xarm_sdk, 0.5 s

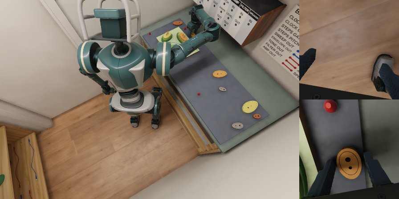R 523 -423 825, 0 0 -100, 62 -78 0, 50. L 153 362 340, 0 1 -100, 0 -100 -1, 110. Base. Camera -465 -237 1773, 37 11 -92, 9 -99 -8
right.set_servo_cartesian([523.2, -423.4, 824.8, 179.9, 0.3, 38.5])
right.set_gripper_position(389)
left.set_servo_cartesian([152.9, 362.4, 339.6, -179.7, -0.2, 0.0])
left.set_gripper_position(850)
base.move(0.0, 0.0, 0.0)

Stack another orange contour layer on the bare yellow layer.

right.set_servo_cartesian([522.5, -424.1, 821.6, 180.2, -0.1, 38.0])
right.set_gripper_position(211)
left.set_servo_cartesian([152.9, 362.4, 339.6, -179.6, -0.2, 0.0])
base.move(-0.3, 0.1, 0.0)
